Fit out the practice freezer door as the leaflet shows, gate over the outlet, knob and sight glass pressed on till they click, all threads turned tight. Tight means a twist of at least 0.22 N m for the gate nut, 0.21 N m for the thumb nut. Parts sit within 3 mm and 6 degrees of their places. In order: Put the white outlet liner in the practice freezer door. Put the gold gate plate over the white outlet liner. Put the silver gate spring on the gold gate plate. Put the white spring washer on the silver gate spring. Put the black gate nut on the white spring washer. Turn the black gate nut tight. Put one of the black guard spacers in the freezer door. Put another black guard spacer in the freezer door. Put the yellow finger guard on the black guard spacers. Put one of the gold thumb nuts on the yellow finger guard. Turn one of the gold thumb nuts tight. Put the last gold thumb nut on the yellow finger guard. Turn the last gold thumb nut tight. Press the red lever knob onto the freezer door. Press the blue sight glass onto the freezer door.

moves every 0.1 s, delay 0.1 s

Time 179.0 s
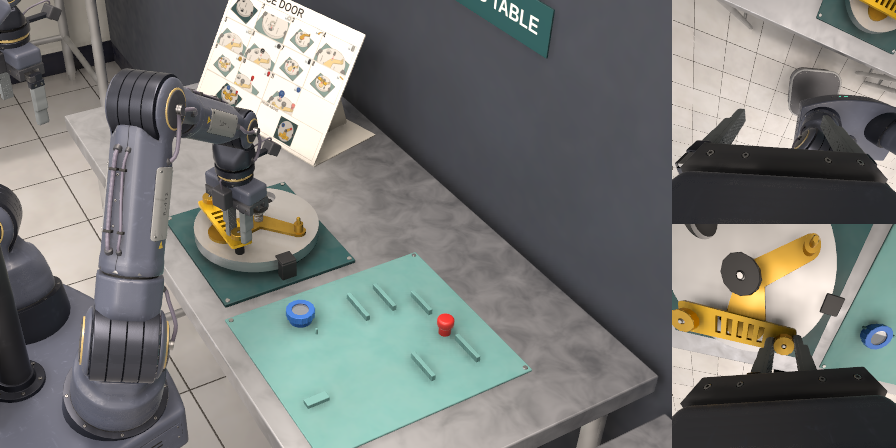C537 R459778602500600500567500425028e434674543 L367722623500600500568500426110e302684585

R500499499500562500500
R500499498500561500500
R500499498500561499500
R500499499500562499500e471509511
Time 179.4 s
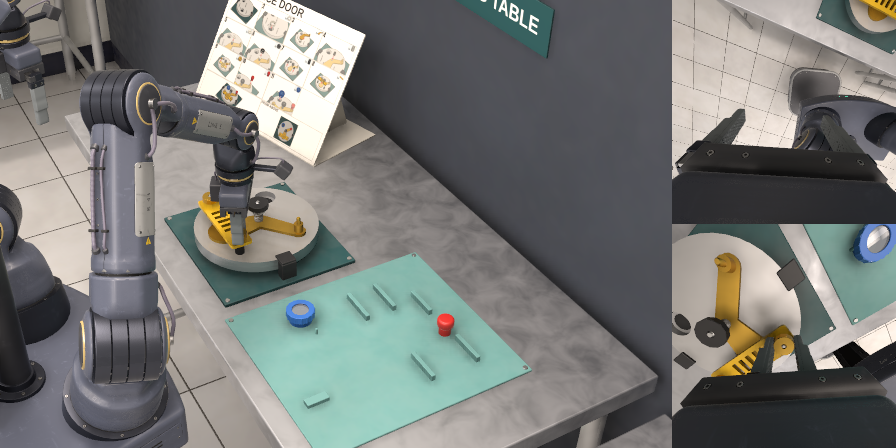C537 R459778602500600500472500404028e422677547 L367722623500600500568500426110e302684585

R500499499500553500510
R500499499500512500508
R500499499500467500500
R500499498500443500500
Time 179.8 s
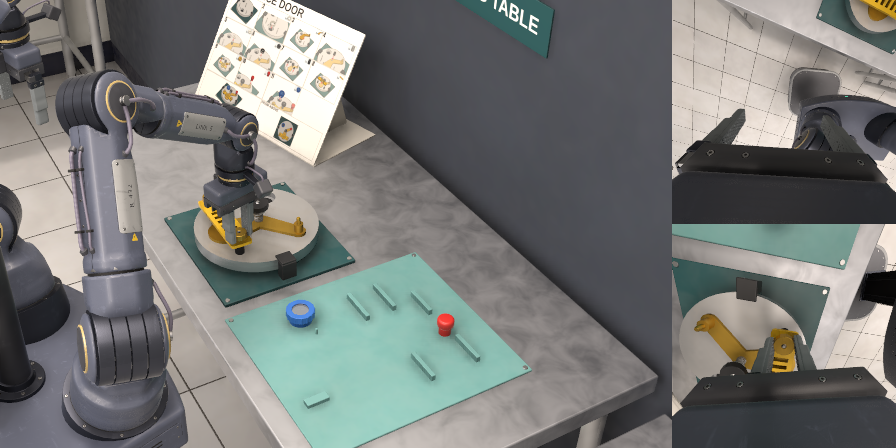C537 R458778602500600500436500423038e419678549 L367722623500600500568500426110e302684585

R500500498500438500500
R500500498500437500500
R500499499500439500500e521496492
R500499499500437500500
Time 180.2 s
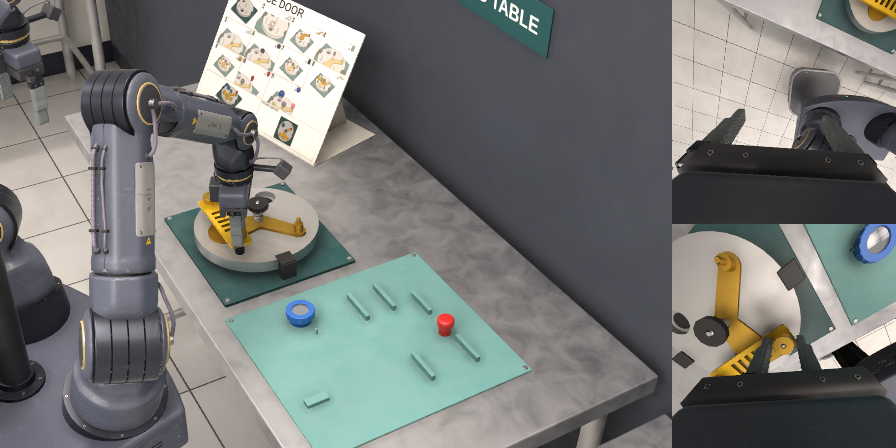C537 R458778602500600500507500400036e427675545 L367722623500600500568500426110e302684585

R500499499500438500500
R501500498500439500500
R501499499500439500500
R500499499500438500500
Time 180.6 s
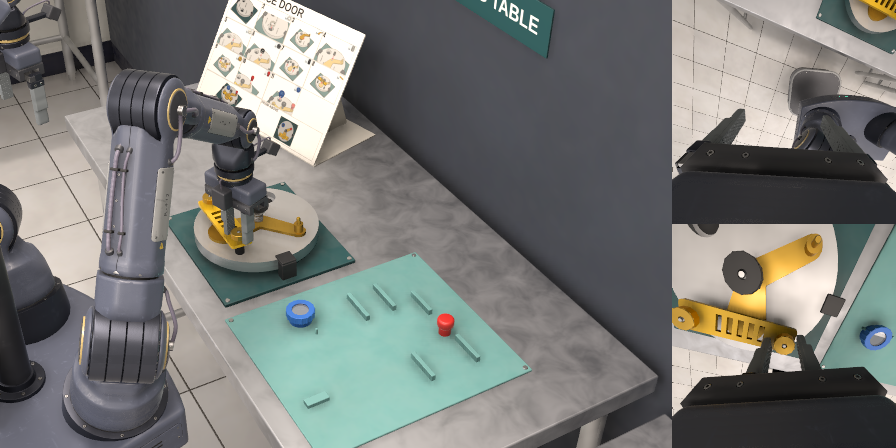C537 R459778602500600500588500453036e439674541 L367722623500600500568500426110e302684585

R500499499500439500500
R500500498500438500500e518501495
R500500498500437500500
R499499499500437500500
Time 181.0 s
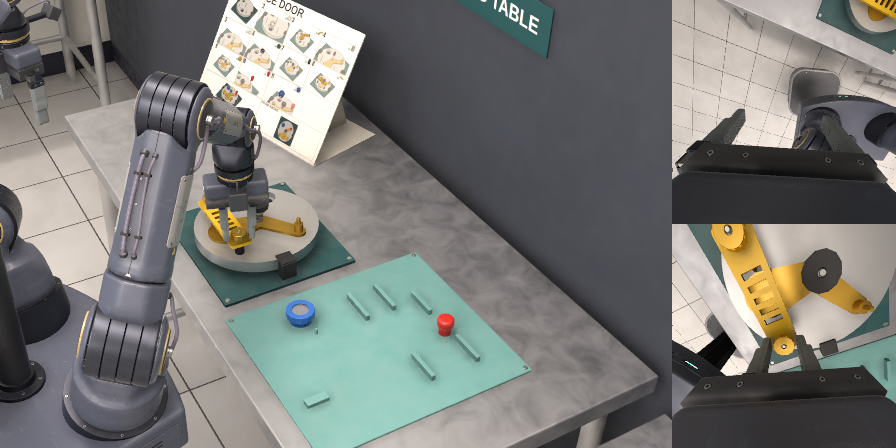C537 R459778602500600500596500528036e446675539 L367722623500600500568500426110e302684585

R500499499500438500500
R500499499500438500500
R500500498500438500500
R500500498500438500500
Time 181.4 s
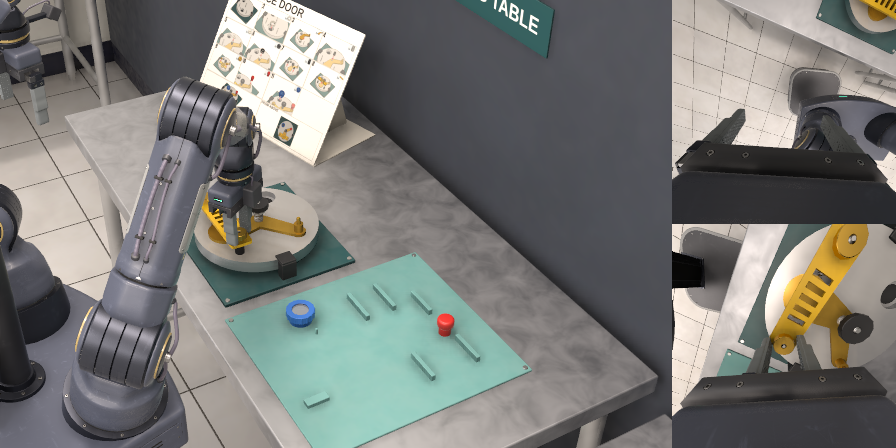C537 R459778602500600500526500596036e456677536 L367722623500600500568500426110e302684585

R500499499500438500500e515506497
R500499499500439500500
R499500499500438500488
R500500498500439500500
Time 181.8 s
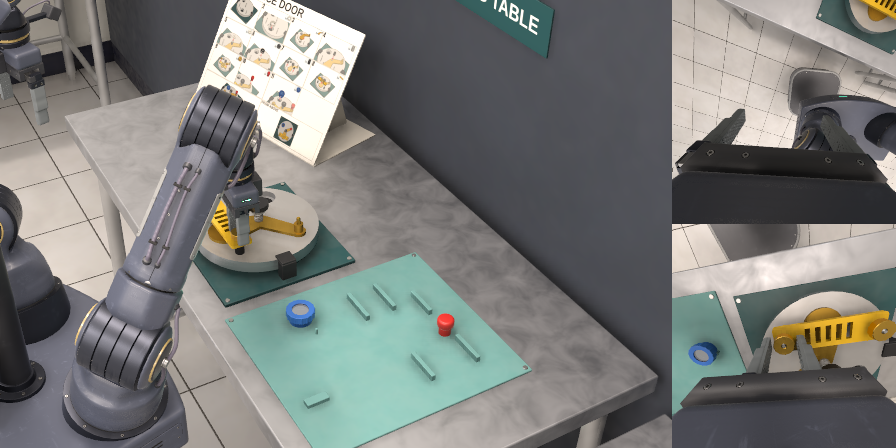C537 R459778602501600500442500581036e463680534 L367722623500600500568500426110e302684585

R500500499500441500500
R500499499500462500500
hold
hold
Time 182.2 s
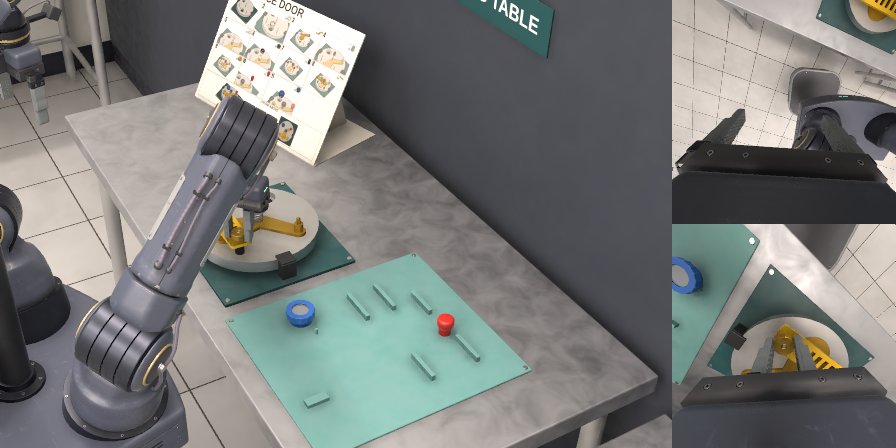C537 R459778602500600500404500527028e467682534 L367722623500600500568500426110e302684585

hold
hold
hold
R500499499500525500500
R500499499500550500500
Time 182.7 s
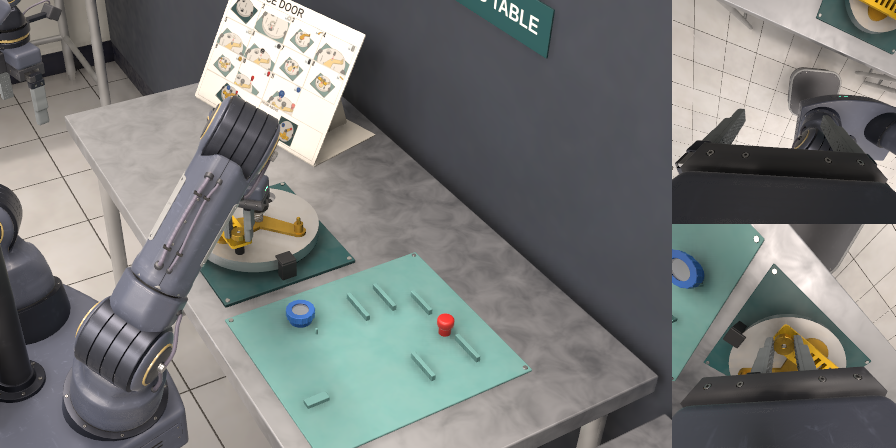C537 R459778602500600500405500530028e467682534 L367722623500600500568500426110e302684585

R500499499500561500500
R500499499500562500500e480491503
R500499499500561500500
R500499499500562500500
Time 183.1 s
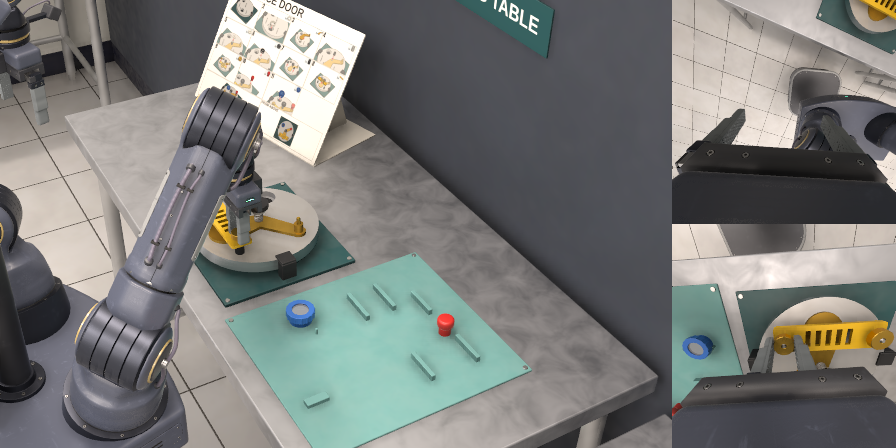C537 R459778602500600500462500592028e461679535 L367722623500600500568500426110e302684585

R500499499500561500500
R500499499500563500500
R500499499500562499500
R500499499500563499500
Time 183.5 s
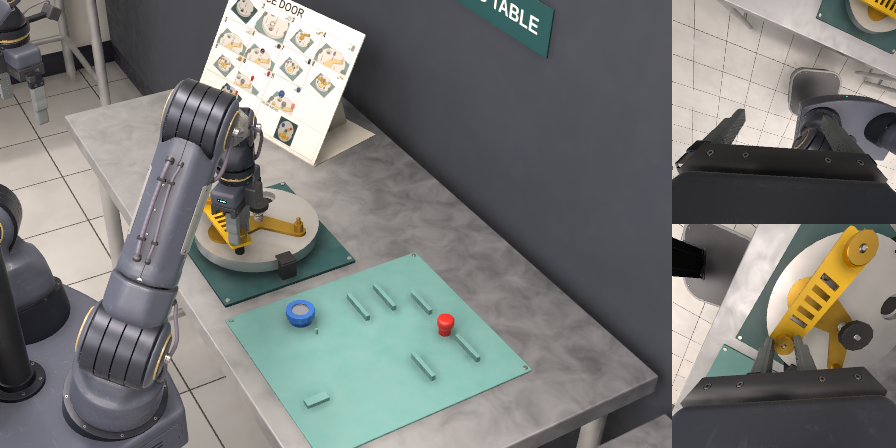C537 R459778602500600500558500581028e452676537 L367722623500600500568500426110e302684585

R500499499500561500500e478495505
R500499499501562500500
R500499499500562500500
R500499499500561500500
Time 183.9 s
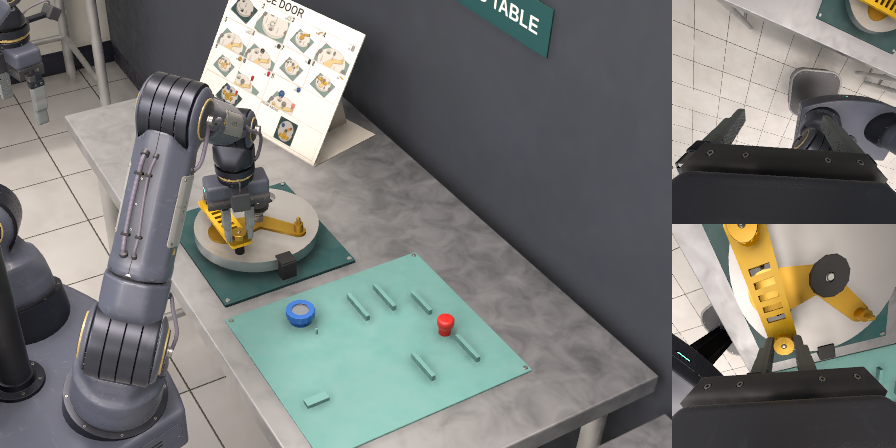C537 R459778602500600500599500517028e445675539 L367722623500600500568500426110e302684585

R500499499500562500500
R500499499500561500500
R500499499500561500500
R500499499500561500500e474502508
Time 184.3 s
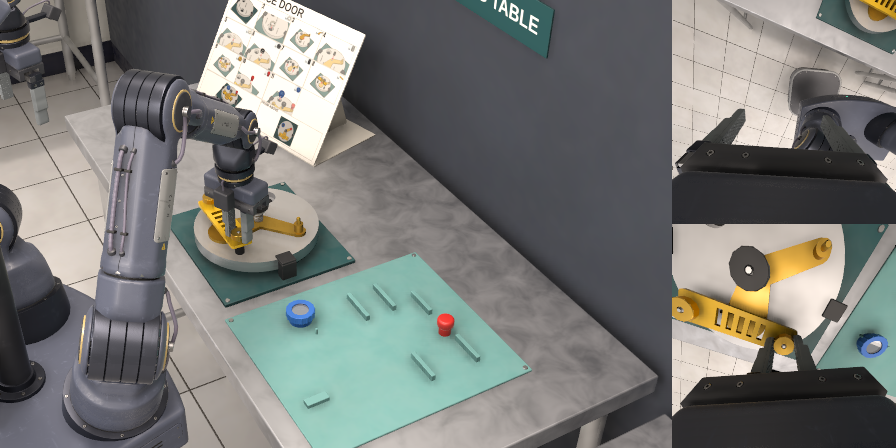C537 R459778602500600500575500433028e437674542 L367722623500600500568500426110e302684585

R500499499500561499500
R500499499500562499500
R500499499500562500500
R500499499500561500500
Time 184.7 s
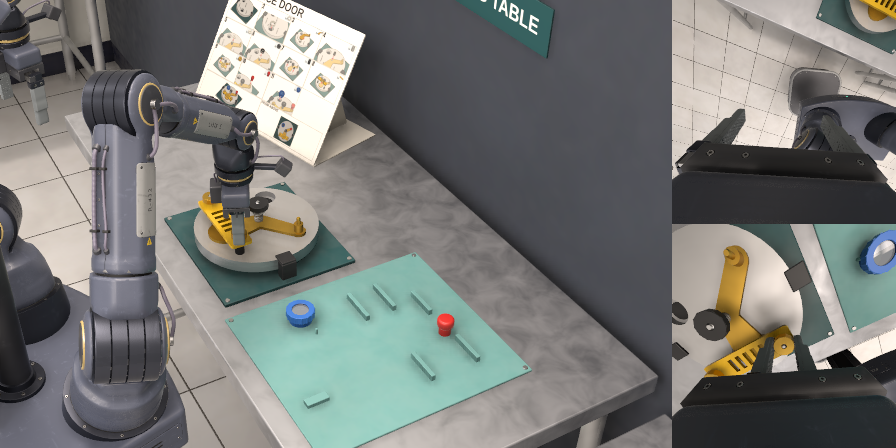C537 R459778602500600500496500400028e427676546 L367722623500600500568500426110e302684585

R500499499500563500500
R500499499500554500510
R500499499500513500508
R500499498500467500500e510495496
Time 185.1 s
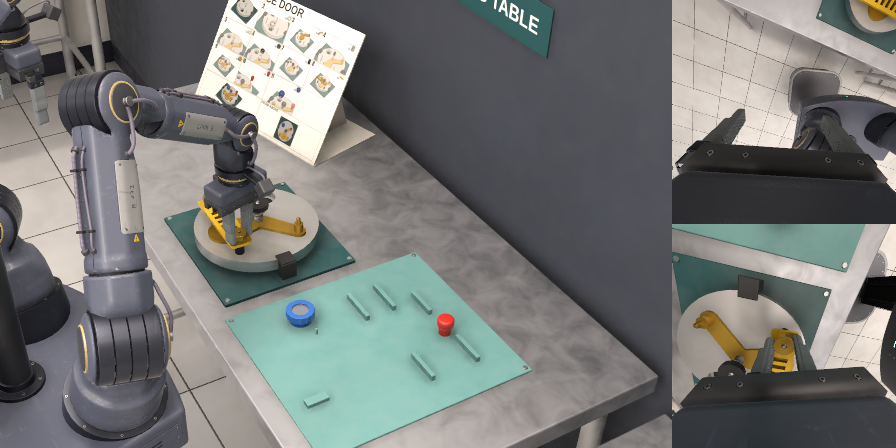C537 R459778602500600500426500433028e417678549 L367722623500600500568500426110e302684585

R500499498500442500500
R500500498500438500500
R500500499500438500500
R500499499500438500500
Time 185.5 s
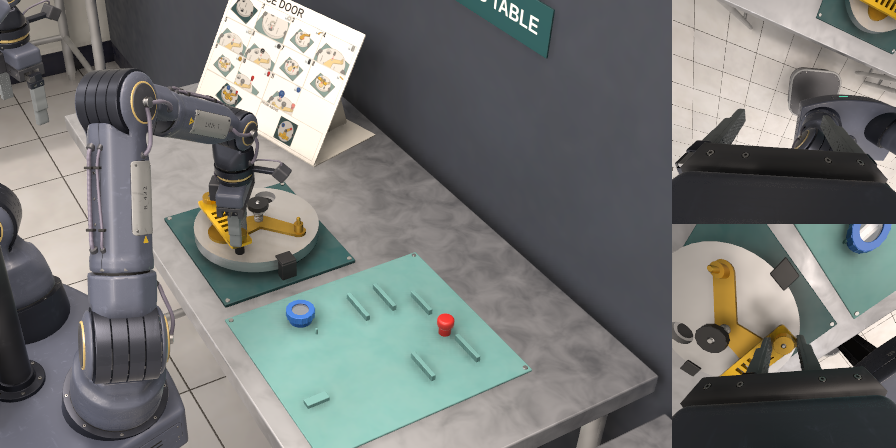C537 R458778602500600500497500400036e424676547 L367722623500600500568500426110e302684585

R500499498500439500500
R500499498500438500500
R500500499500438500500
R500499499500438500500e520500494
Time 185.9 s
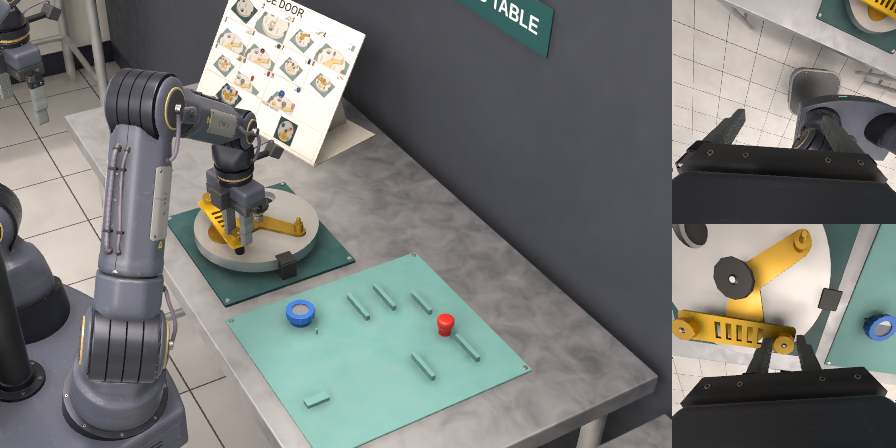C537 R458778602500600500582500443036e437674542 L367722623500600500568500426110e302684585

R500499499500438500500
R500499499500438500500
R500500499500439500500
R501500498500438500500
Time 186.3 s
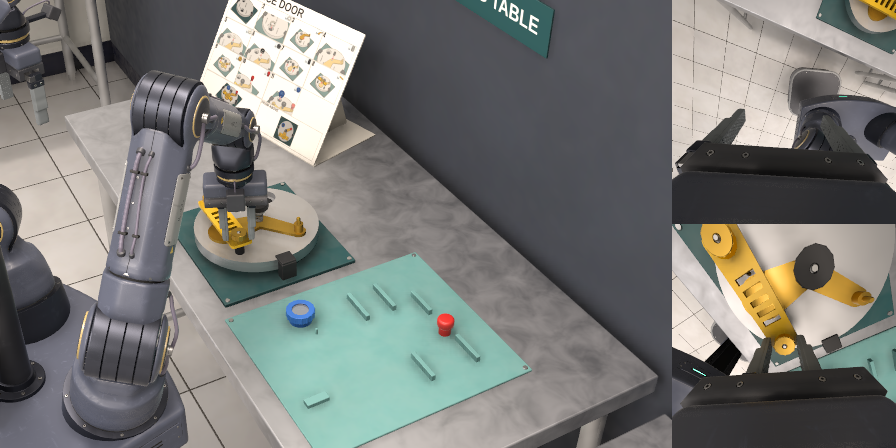C537 R458778602500600500598500518036e444674540 L367722623500600500568500426110e302684585

R500499498500438500500
R500499498500439500500
R500500499500439500500e516504496
R500500499500439500500
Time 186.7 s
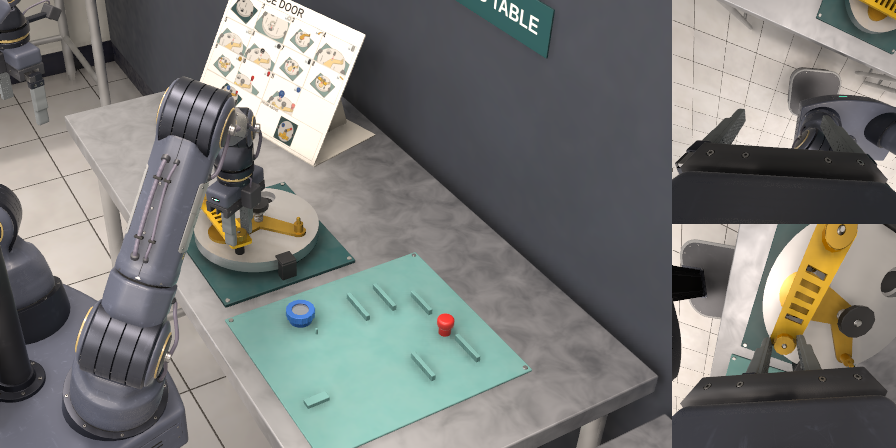C537 R459778602500600500547500588036e453676537 L367722623500600500568500426110e302684585

R499499499500438500500
R500499499500438500500
R500500499500439500500
R500500499500438500482
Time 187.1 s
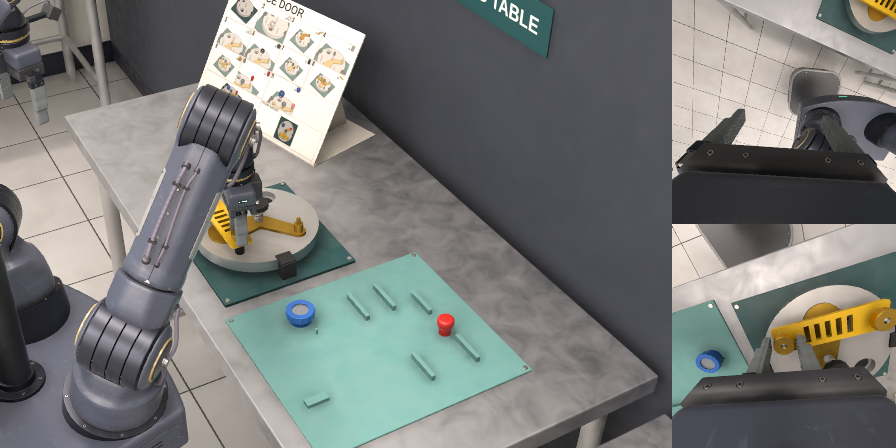C537 R459778602500600500451500587036e462679535 L367722623500600500568500426110e302684585

R500499498500437500500
R500499498500442500500e513507497
R500499499500462500500
hold
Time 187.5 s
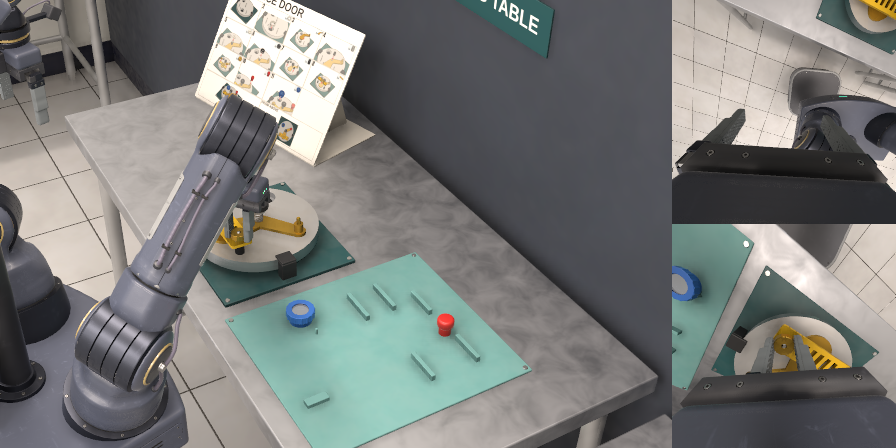C537 R459778602500600500405500532028e467682534 L367722623500600500568500426110e302684585

R500499499500498500500
hold
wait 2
R500499498500524500500
R500500498500548500500
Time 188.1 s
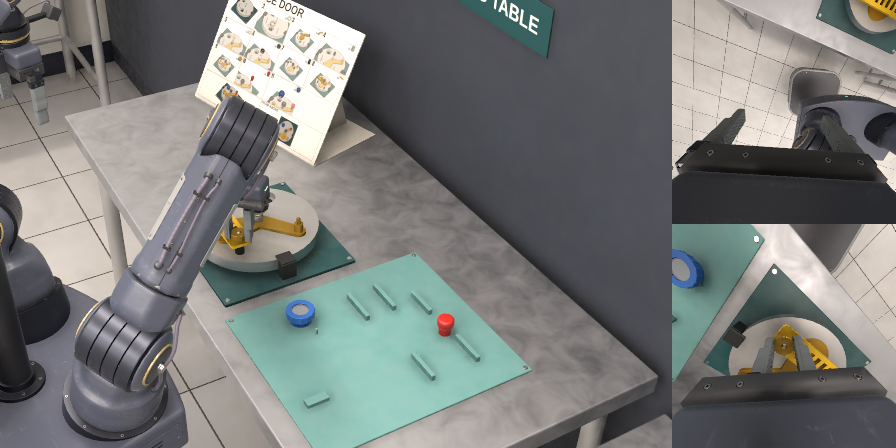C537 R459778602500600500405500530027e467682534 L367722623500600500568500426110e302684585

R500500498500559500500
R500499499500559500500
R500499499501558500500
R500500499501559500500
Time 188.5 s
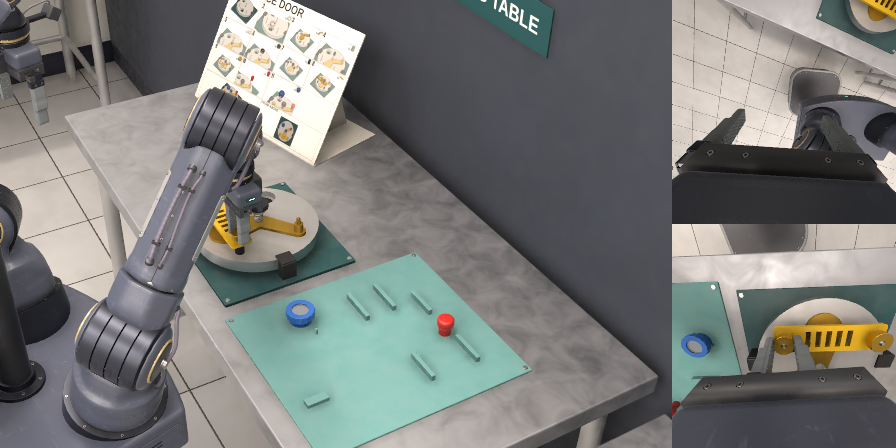C537 R459778602500600500458501591027e462679535 L367722623500600500568500426110e302684585

R500500499501560500500e481492504
R500500499501560500500
R500500499500560500500
R500499499500560500500
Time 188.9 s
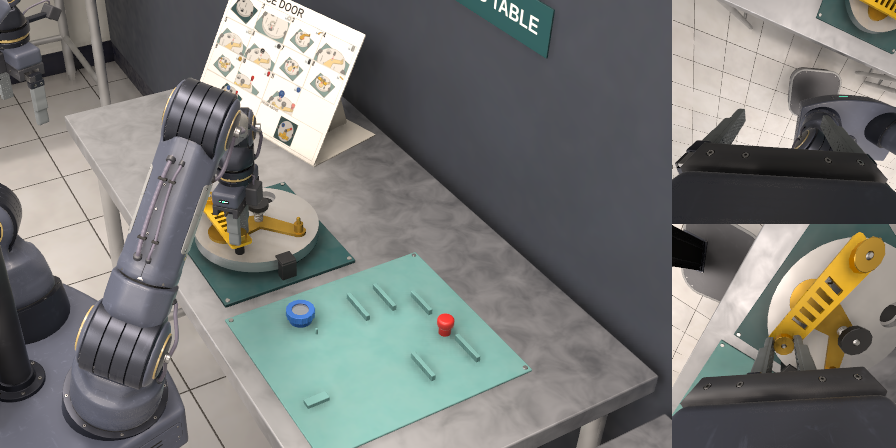C537 R459778602500600500550500586027e453676537 L367722623500600500568500426110e302683585

R500499499501559500500
R500500499500558500500
R500500499500558500500e478497505
R500500499500559500500
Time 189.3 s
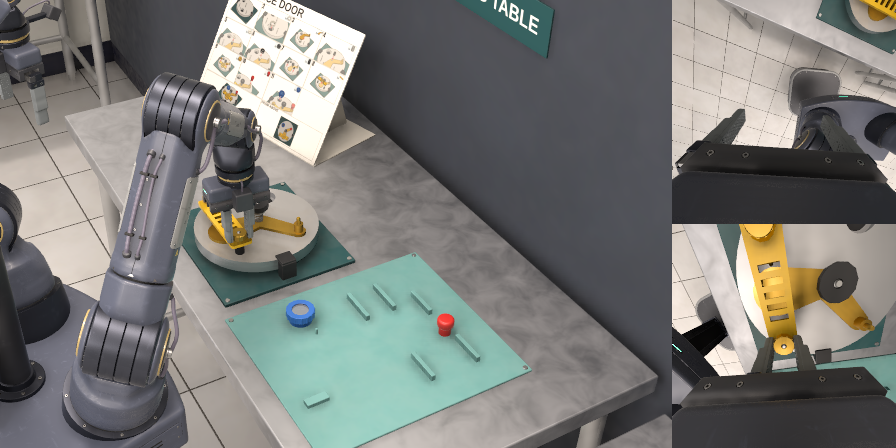C537 R459778602500600500596500529027e447675539 L367722623500600500568500426110e302683585

R500500499500559500500
R500499499500559500500
R500500499500559500500
R500500499500560500500
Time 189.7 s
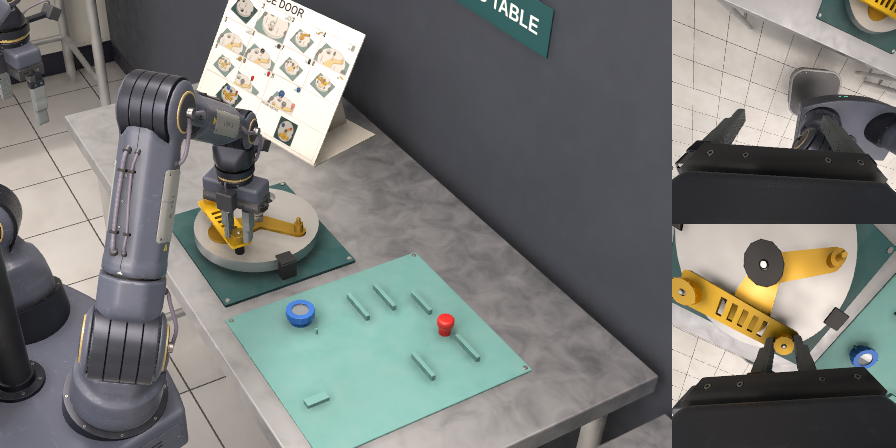C537 R459778602500600500585500447027e439674541 L367722623500600500568500426110e302684585

R500500499500559500500
R500500499500558500500e474503509
R500500499500558500500
R500500499500559500500
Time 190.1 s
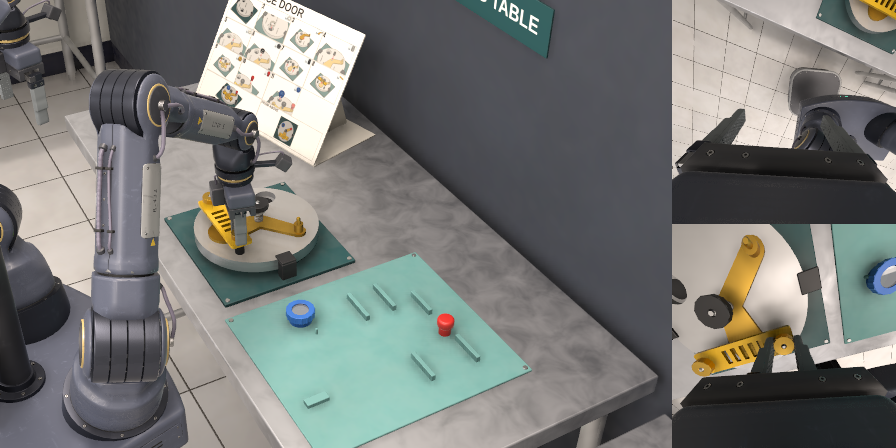C537 R459778602500600500505500400027e427675546 L367722623500600500568500426110e302684585

R500500499500559500500
R500500498500558500500
R500500498500560500500
R500500498500557500500
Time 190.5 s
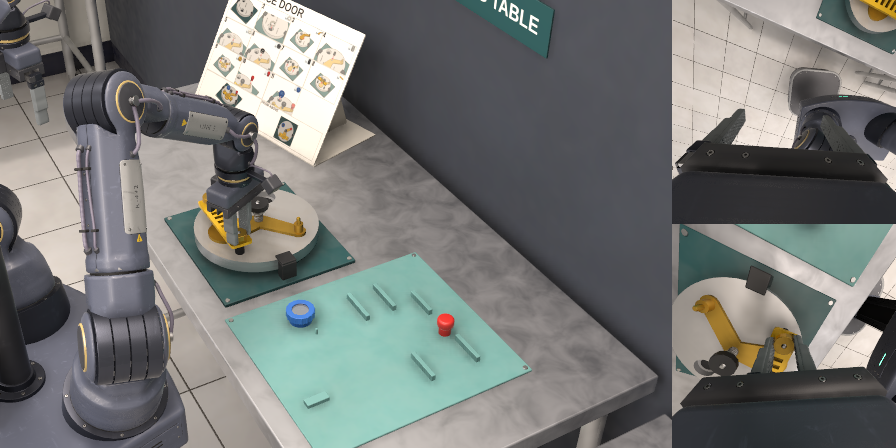C537 R459778602500600500428500430027e417678550 L367722623500600500568500426110e302684585

R500499499500481500500
hold
hold
hold
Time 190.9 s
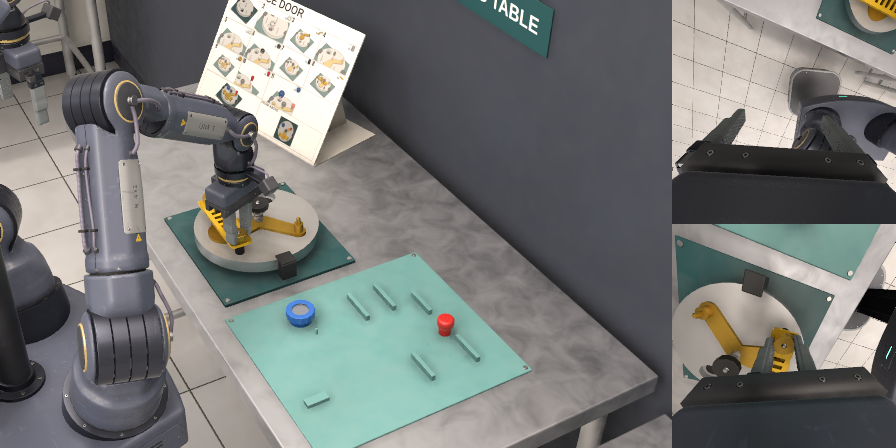C537 R459778602500600500439500420027e419678549 L367722622500600500568500426110e302684585

hold
R500499499500503500500
R500499499500508500500
R500499498500508500500
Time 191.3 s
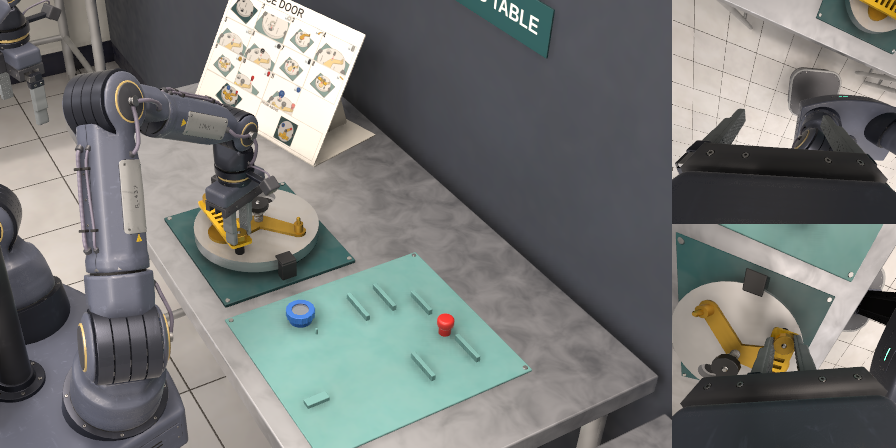C537 R458778602500600500438500421027e419678549 L367722623500600500568500426110e302684585

hold
hold
R501499498500503500513
hold
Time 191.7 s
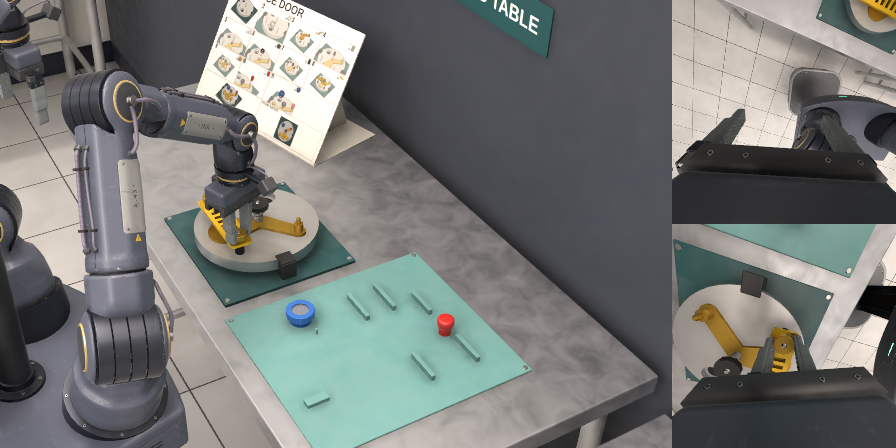C537 R458778602500600500435500424027e419678549 L367722623500600500568500426110e302684585

hold
hold
hold
hold
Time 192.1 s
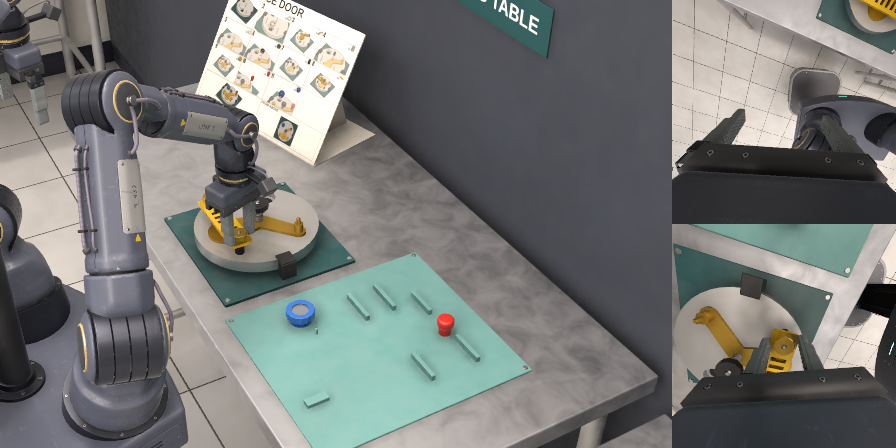C537 R459778602500600500433500425040e419678549 L367722623500600500568500426110e302684585

R499498499
R500492499
R502485498501499500500
R511482494501497500500
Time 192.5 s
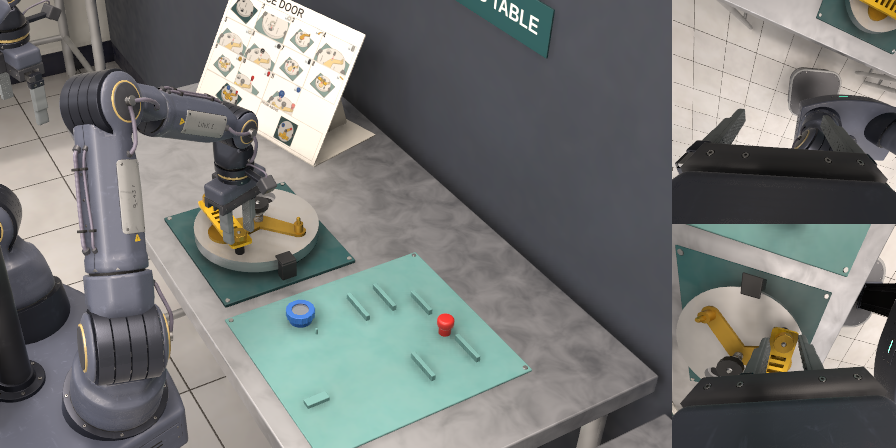C537 R459776602500600500433500426040e418678549 L367722623500600500568500426110e302684585

R523484487500494500500
R541491480500491500500
R554498474500489500500e531497495
R560502471500488500500
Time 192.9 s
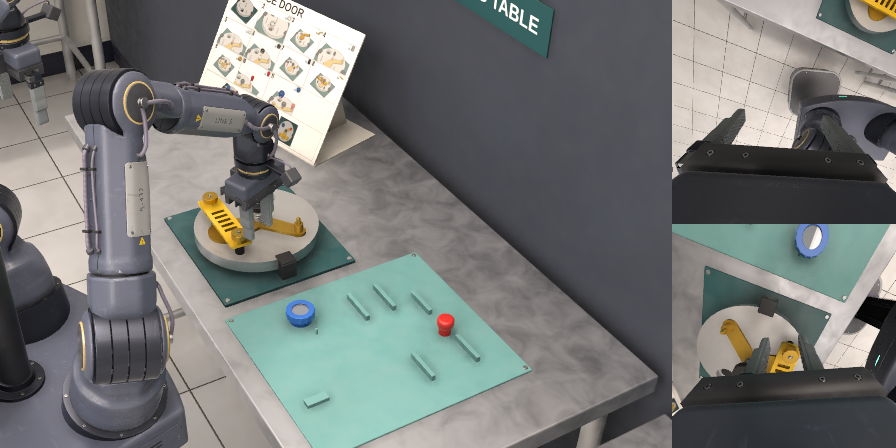C537 R474771595500600501443500418040e428674544 L367722623500600500568500426110e302684585

R561503470500488500500
R559503471500488500500
R559502471500488499500
R560502470500488499500
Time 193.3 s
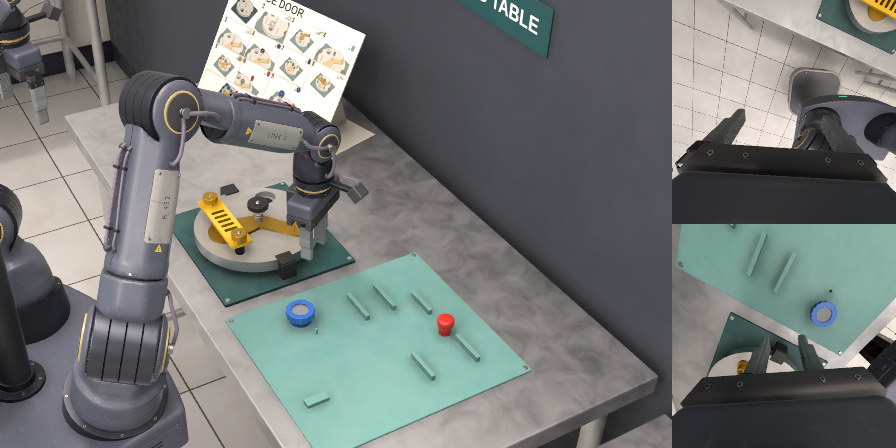C537 R496772584499600500456500410040e440675542 L367722623500600500568500426110e302684585

R559502471500488500500
R559503471500488500500
R560503470500487499500
R559503471500488499500
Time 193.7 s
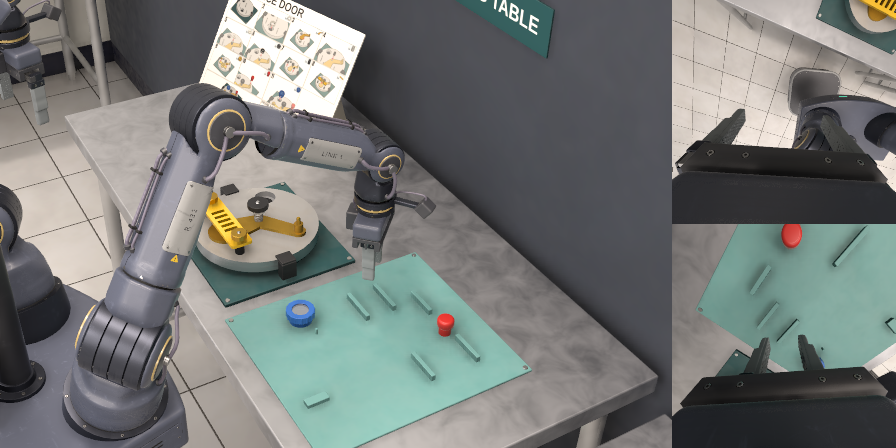C537 R521774571499600500473500404040e457679539 L367722623500600500568500426110e302684585

R558503472500489500500e538522497
R554506474500492500500e537525498
R546510477500495500500e533525498
R529513485
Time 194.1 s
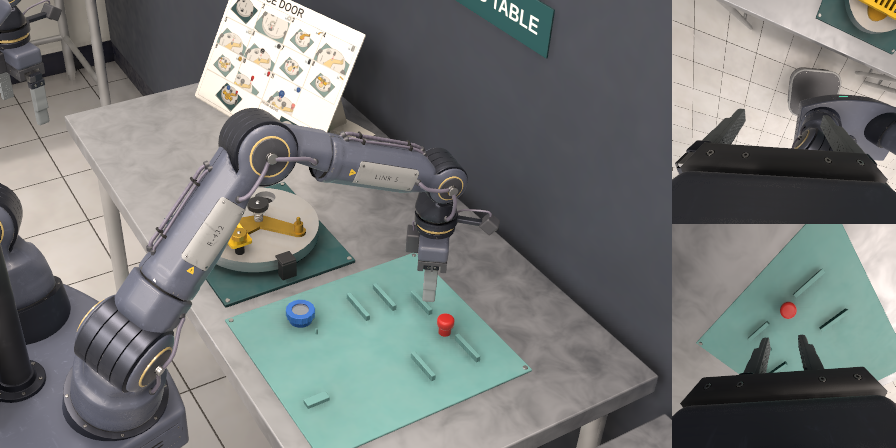C537 R544776559499600500486500401040e473688537 L367722622500600500568500426110e302684585

R513512493501499499500
R502507499
hold
hold
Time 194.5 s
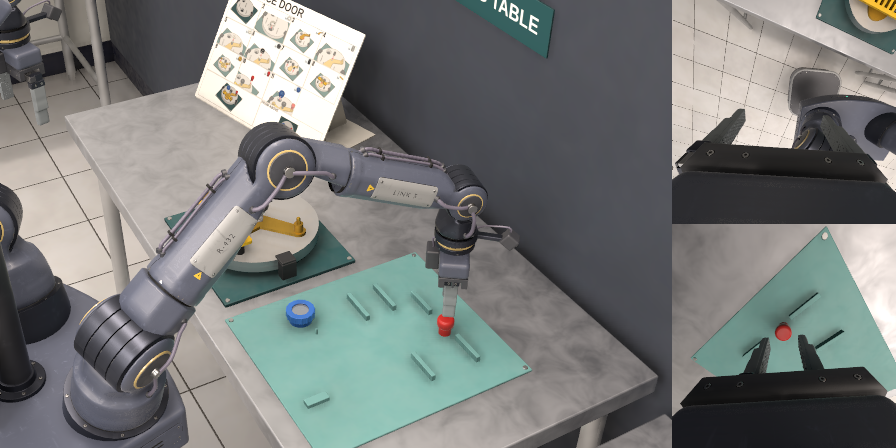C537 R549780556500600501488501401040e479693536 L367722622500600500568500426110e301684585

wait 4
R499499500
hold
hold
hold
R499507500
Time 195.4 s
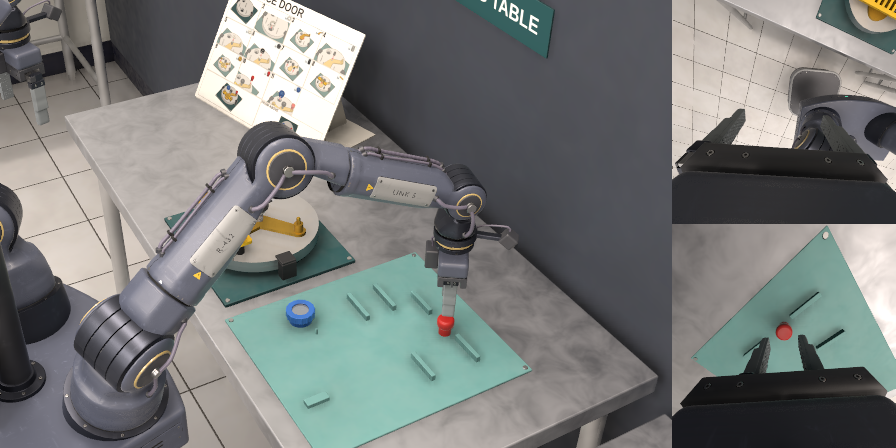C537 R549780557500600501488501401040e479693536 L367722622500600500568500426110e302684585

R499515500499500500500
R499525500
R499529500
R499525499
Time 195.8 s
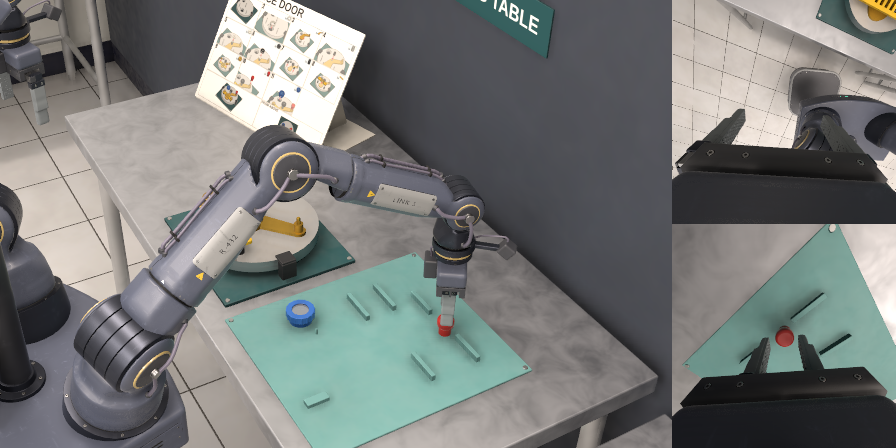C537 R549788557500600500488500401040e481695538 L367722622500600500568500426110e302684585

R499515499500500500477
R499507499
hold
hold
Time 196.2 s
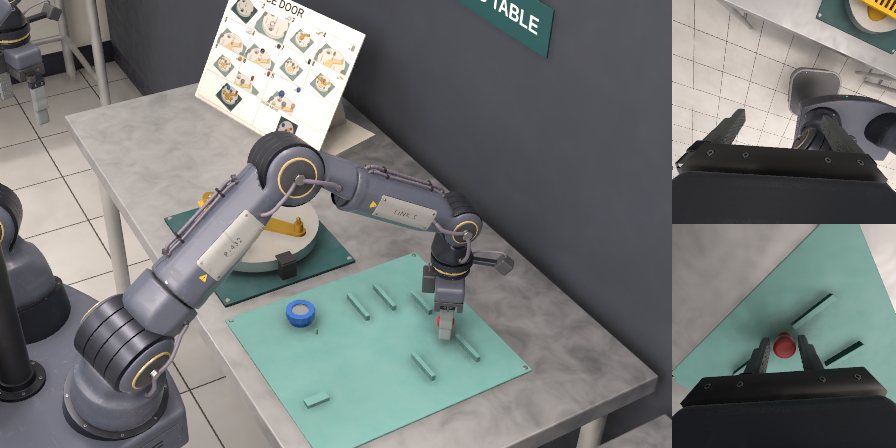C537 R549794557500600500488499401029e483698539 L367722622500600500568500426110e301684585

hold
hold
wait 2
R500492500
R499483500
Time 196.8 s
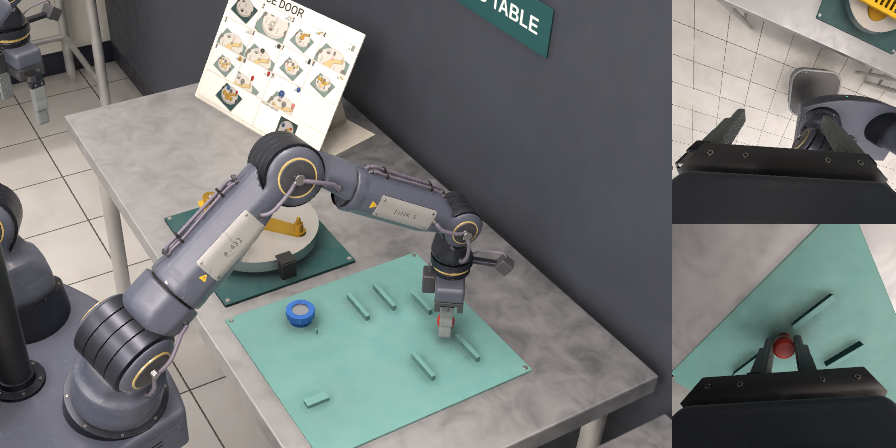C537 R549794557499600500488499401028e482698539 L367722622500600500568500426110e301684585

R495471503
R490464508500499500500
R479466517
R469474526500498500500
